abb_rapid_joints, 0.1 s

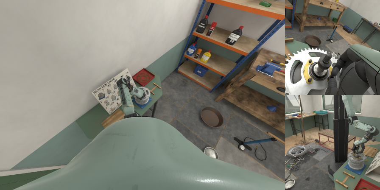R joints -14 25 67 -37 -106 121, 617 -6 142, 13 -8 -99, -35 -94 3, 0, tips 22 42 128, 24 69 131, 8 53 86, -13 49 76. Torso joints 827. Base. Head -3 58. Camera 98 -3 992, 53 -3 -85, -5 -100 0
MoveAbsJ [-14.0,25.1,66.8,-37.2,-106.2,121.3], vmax, fine, tool0;
g_MoveTo 0.1;
Set_thumb [21.9,41.7,128.4];
Set_index [24.3,69.0,130.5];
Set_middle [8.3,52.7,85.6];
Set_ring [-13.2,48.6,75.9];
Set_torso [826.6];
Set_base [0.0,0.0,0.0];
Set_head [-3.1,58.1];

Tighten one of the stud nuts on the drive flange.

MoveAbsJ [-12.6,32.9,53.6,-31.3,-111.0,137.7], vmax, fine, tool0;
g_MoveTo 0.5;
Set_thumb [22.9,49.8,124.4];
Set_index [25.7,60.4,126.4];
Set_middle [8.2,52.7,81.6];
Set_ring [-13.2,48.6,73.7];
